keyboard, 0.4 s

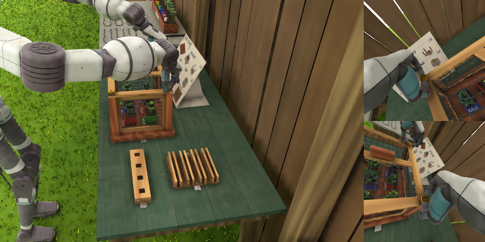R -27 689 1211, -1 100 0, 37 0 93, 10, tips 23 36 133, 27 77 135, 9 56 78. L -104 690 1561, -1 100 1, -99 0 -15, 11, tips 25 -36 133, 26 -78 135, 9 -56 78. Base. Camera 939, 2 58 82, 100 -3 0

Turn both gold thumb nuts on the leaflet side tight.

R> a1 f1 s1 e24 x10 L> d1 s1 e24 x11
